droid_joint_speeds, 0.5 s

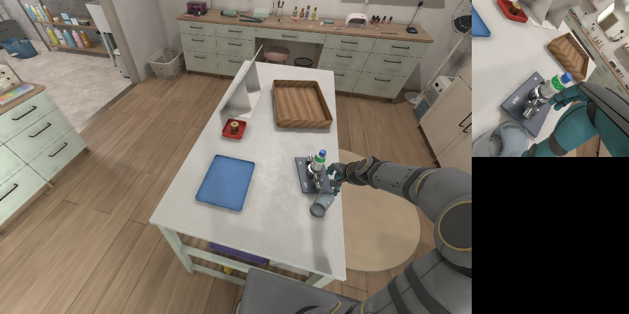R joints 42 21 35 117 8 12 -33, 510 -28 959, -1 -1 -100, 98 22 -1, 74, tips 13 -4 105, 17 82 105, 3 82 105. Torso joints 584. Base. Head 16 48. Camera 15 180 1555, 64 18 -74, 27 -96 0

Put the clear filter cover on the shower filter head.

[0.27, 0.28, 0.21, -0.09, 0.00, 0.26, -0.68, 0.09, 0.000, 0.000, 0.000, 0.000, 0.000, 0.000, 0.000, 0.000, 0.000, 0.001, 0.000, 0.000, 0.000, 0.00, 0.00]
